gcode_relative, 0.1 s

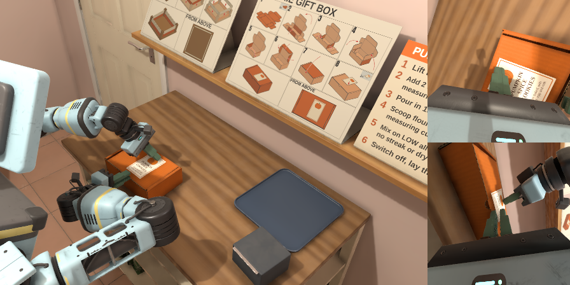R 520 -24 947, 98 10 -20, 20 -1 98, 7. L 651 -29 947, 40 -37 -84, -92 -12 -38, 0. Base. Camera 31 -830 1815, 59 51 -63, 65 -76 0

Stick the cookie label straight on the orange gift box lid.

T1 G91 G1 X0.1 Y-0.7 Z-13.0 A0.0 B0.0 C0.0 S9.1
